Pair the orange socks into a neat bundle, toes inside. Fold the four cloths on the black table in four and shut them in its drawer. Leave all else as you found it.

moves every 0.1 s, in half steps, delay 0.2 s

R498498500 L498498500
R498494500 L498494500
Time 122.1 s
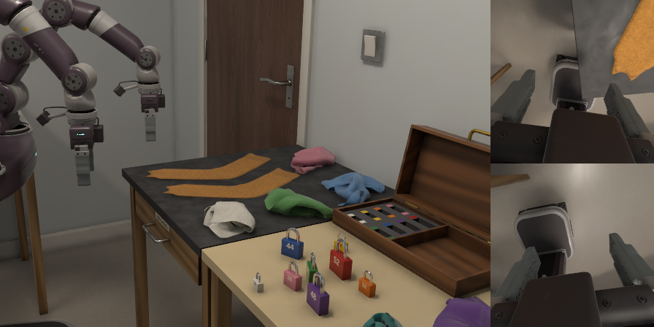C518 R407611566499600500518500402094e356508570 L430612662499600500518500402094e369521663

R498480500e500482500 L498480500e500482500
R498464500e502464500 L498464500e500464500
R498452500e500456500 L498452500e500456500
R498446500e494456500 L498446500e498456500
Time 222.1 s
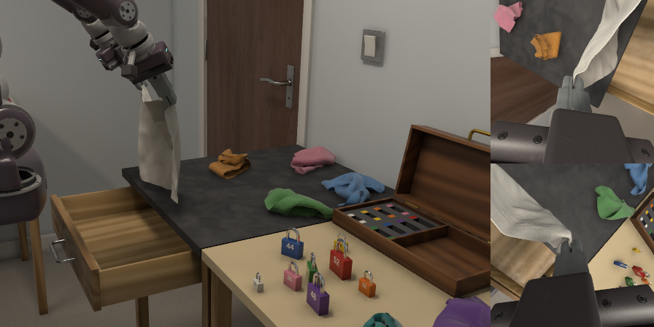C518 R459565563541586531591458497002e389487503 L436565607550585519428552454002e345486585

R496500496487476487500 L494500498502502500500
R494500496487476487500 L492500500504502500500
R494500496485476487500 L492500500504502502500
R494500496485474487500 L492498500
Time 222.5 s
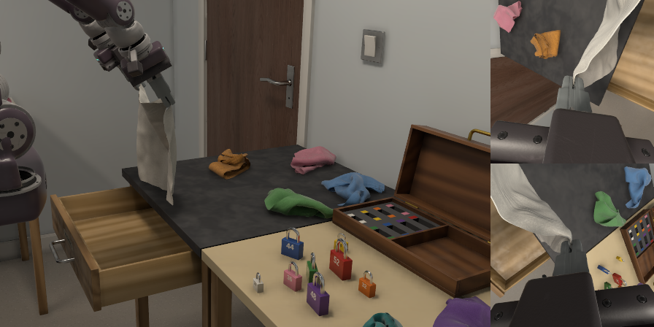C518 R458565562542585530585451518002e388487501 L434565607549585520427552456002e344486585

R494500496487476489500 L494498500502502500500
R496498498492486494500 L496500500502502500500
L498500500
hold
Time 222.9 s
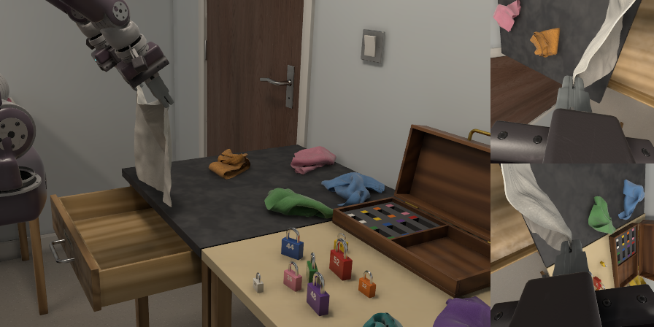C518 R457565562544585529577447537002e387487501 L433565607549585521426553458002e343486584

R500500500
hold
hold
hold
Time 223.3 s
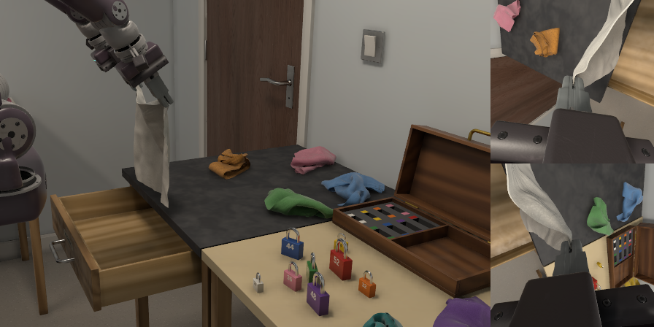C518 R457565562544585529575447539002e387487501 L433565607549585521426553459002e343486584

hold
L500500500
hold
hold
hold
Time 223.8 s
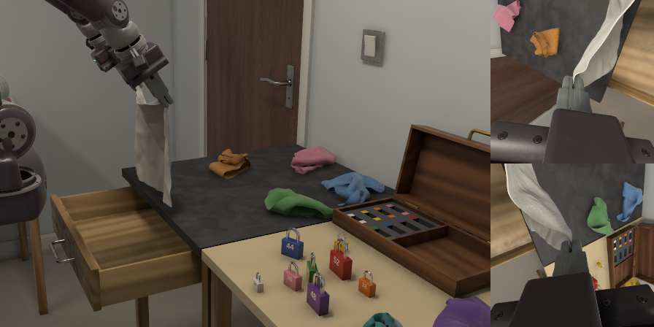C518 R457565562544585529575447539002e387487501 L433566607549585521426553459002e343486584

hold
hold
R485520489498500500500 L482520493502500502500
R471542478496500500500e498498498 L469542488502500504500e494498500
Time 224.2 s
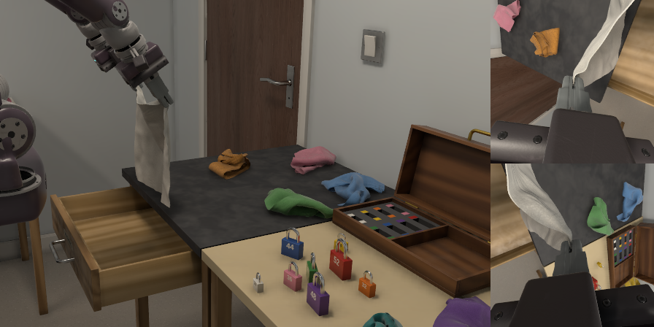C518 R457565562544585529576447539002e387487501 L433565607549585521426553459002e343486584

R473546480496500500500e498496498 L469546488502500504500e504494500
R481544487494500502500 L476544493502500504500e514496503
R491544491494502502500e519494521 L486544497502498504500e510502501
R498542496496502502500e515494517 L496540500502498504500e528504504
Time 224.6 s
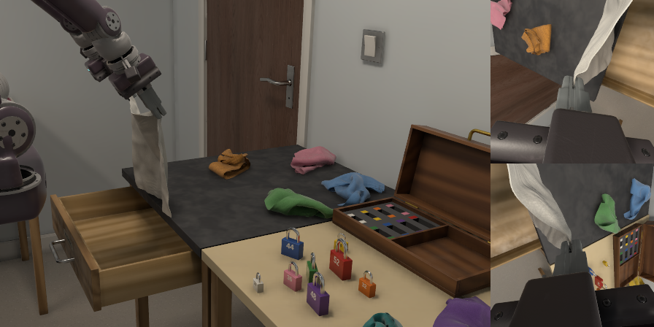C518 R452574558545585527576448540002e388487501 L427574605547586522425551459002e344485585

R508536504e526502528 L510536507502500504500e520500503
R521534509e534506536 L521534511e546508507
R537532520e541510545 L537530520e559508512
R550528527e547514547 L550528527e565512514
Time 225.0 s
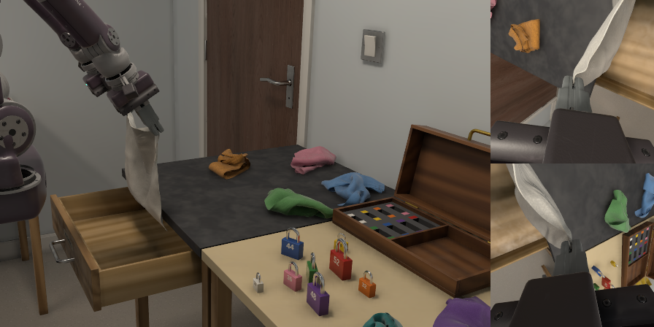C518 R453582558544587524576450541002e392487505 L427582605544587523424550459002e349487585

R556526530e551518547 L556526532e565518516
R556524530e549520545 L554524531
R554524529 L554524531
R554524527500500498500 L552524529
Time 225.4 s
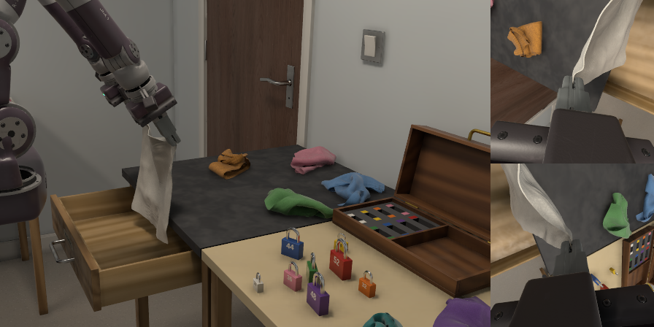C518 R464589564543587524577451541002e405490518 L439589612543587523423549459002e367491589

R554524527 L552522529
R554522529 L554522529
R554520529 L552520529
R552518527 L550518529
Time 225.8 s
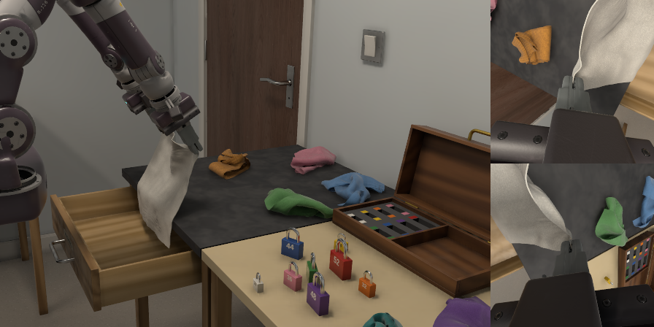C518 R474595569544587523577451541002e413495524 L449595617543587523423549459002e376495592

R549516525 L548516527
R547516525 L546516527
R547516525 L545516525
R545514523 L543514525
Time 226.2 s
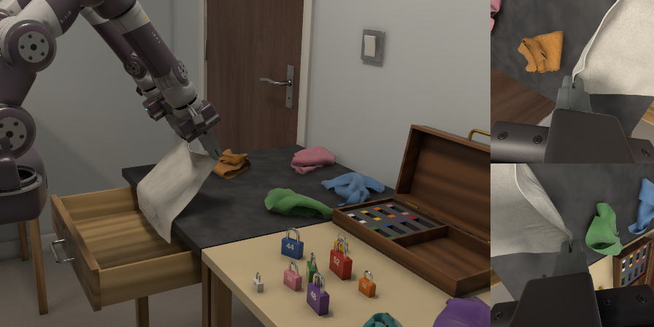C518 R487601576544587523577451541002e425502532 L462601624543587523423549459002e390502597

R543512523 L541512523
R537510520 L535512520
R521506511 L521506511
R506500502
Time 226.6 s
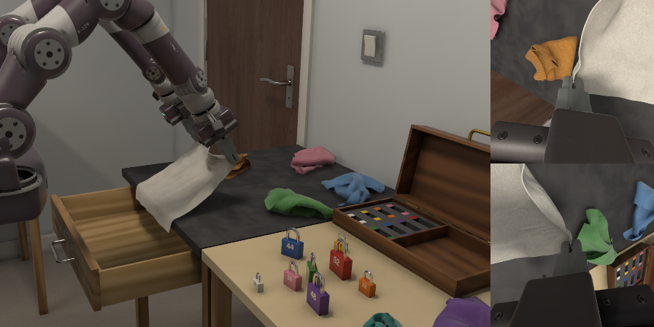C518 R496605581543587524577451541002e431507535 L470605628543587523423549459002e395507600

hold
hold
L498498500
hold
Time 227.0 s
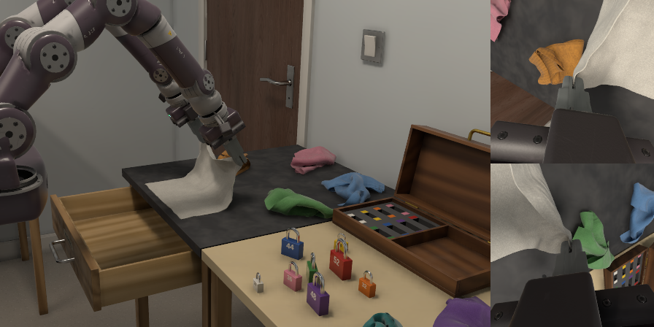C518 R499605582544587524576450541002e433509536 L473606630544587524424550459002e397509601

hold
hold
hold
R481502483500500496500 L476502493502500496500
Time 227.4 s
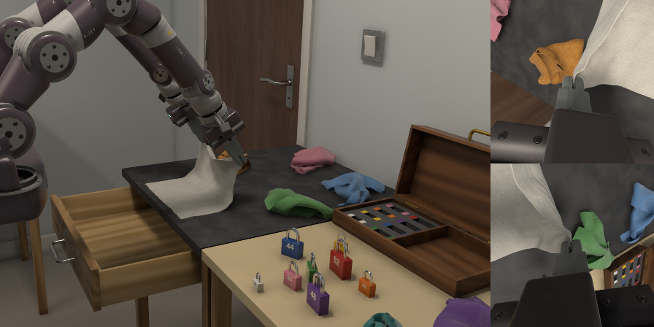C518 R499606582544587524577450541002e433509536 L473606630544587523423550459002e398509601

R462506466502500494500 L455506483504500494500
R450510461504500494500 L443510474502500494500
R446516463502500496500 L442518472502500494500
R442530464500500498500 L438530470
